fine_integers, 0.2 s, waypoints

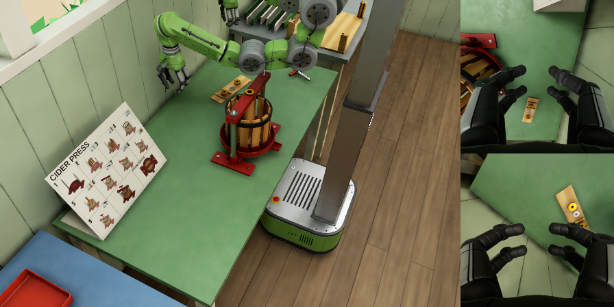R 586 -197 262, -1 0 -100, -71 71 1, 31, tips 18 -24 131, 18 23 131, -18 24 131, -18 -24 131. L 539 361 290, 1 0 -100, 100 0 1, 33, tips 18 24 147, 18 -24 147, -18 -24 147, -18 24 147. Base. Camera -201 1363 1228, 30 -61 -73, -89 -45 0
58611,-19661,26174,12027,-28913,-59,3123,1843,-2385,13079,1842,2338,13072,-1842,2398,13088,-1842,-2371,13059,53944,36053,29013,22213,22148,60,3251,1839,2403,14709,1842,-2447,14693,-1842,-2440,14689,-1842,2449,14698,0,0,0

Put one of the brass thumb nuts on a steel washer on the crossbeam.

61871,-19756,26184,12042,-28989,-34,3136,1843,-2379,13080,1842,2362,13081,-1842,2406,13080,-1842,-2381,13051,53331,29855,30935,22122,22250,13,3283,1839,2370,14709,1842,-2495,14688,-1842,-2381,14688,-1842,2475,14693,-4,-8,1
